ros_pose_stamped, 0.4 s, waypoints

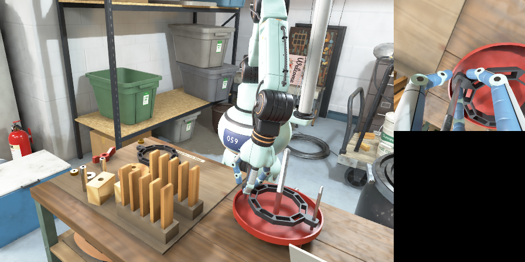R 465 234 87, -1 -18 -98, 3 98 -18, 31, tips 0 -23 146, 21 11 146, -21 11 145. Base. Camera 1120 529 549, -74 -54 -39, -60 80 4
pose: {position: {x: 0.4652, y: 0.2338, z: 0.0874}, orientation: {x: -0.017, y: -0.996, z: 0.090, w: 0.001}}
gripper: {position: 0.0312}
thumb: {thumb_x: 0.0000, thumb_y: -0.0232, thumb_z: 0.1457}
index: {index_x: 0.0212, index_y: 0.0115, index_z: 0.1457}
middle: {middle_x: -0.0209, middle_y: 0.0107, middle_z: 0.1454}
base: {forward: 0.0000, left: 0.0000, turn_left: 0.000}

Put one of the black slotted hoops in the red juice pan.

pose: {position: {x: 0.4652, y: 0.2339, z: 0.0955}, orientation: {x: -0.017, y: -0.996, z: 0.090, w: 0.001}}
gripper: {position: 0.0387}
thumb: {thumb_x: 0.0000, thumb_y: -0.0283, thumb_z: 0.1465}
index: {index_x: 0.0245, index_y: 0.0138, index_z: 0.1465}
middle: {middle_x: -0.0242, middle_y: 0.0145, middle_z: 0.1462}
